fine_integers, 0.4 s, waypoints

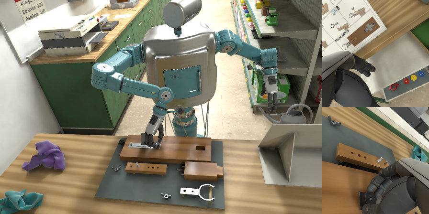R 502 -170 63, 0 0 -100, 66 -75 0, 22, tips 14 28 124, 24 64 125, 6 66 125. L 330 388 82, -13 -1 -99, -99 0 13, 96, tips 15 12 123, 21 -106 124, 4 -106 125. Base. Camera 1286 -90 812, -81 -4 -58, 5 99 -13
50244,-17039,6318,29353,11150,58,2242,1419,2760,12439,2444,6422,12504,637,6583,12474,33008,38789,8175,21512,-21543,-1319,9600,1514,1197,12310,2122,-10566,12424,412,-10620,12530,0,0,0

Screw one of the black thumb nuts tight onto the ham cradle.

50181,-17081,6473,28674,12786,65,3300,1290,2240,12344,2398,7031,12509,629,6990,12479,32974,38765,8212,21519,-21548,-1327,9600,1514,1197,12310,2122,-10566,12424,412,-10620,12530,3,0,1
